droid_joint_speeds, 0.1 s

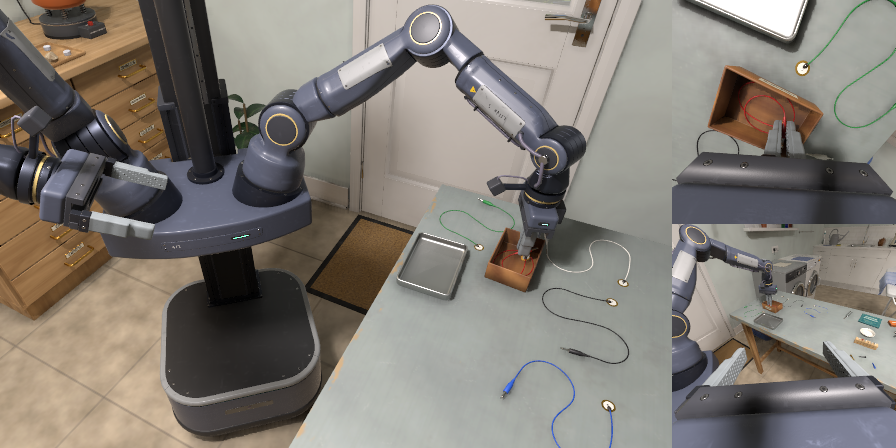R joints -12 11 -11 107 56 65 67, 427 -45 277, 12 92 -38, 99 -10 6, 110. L joints 65 38 34 68 141 -69 -141, 410 605 30, 0 0 -100, -92 40 0, 6. Torso joints 431. Camera 991 78 681, -74 18 -65, 24 97 0

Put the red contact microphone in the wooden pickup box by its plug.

[0.00, 0.00, 0.00, 0.00, 0.00, 0.00, 0.00, 0.00, 0.01, 0.01, 0.00, -0.01, 0.00, -0.01, -0.03, 0.81, 0.000]
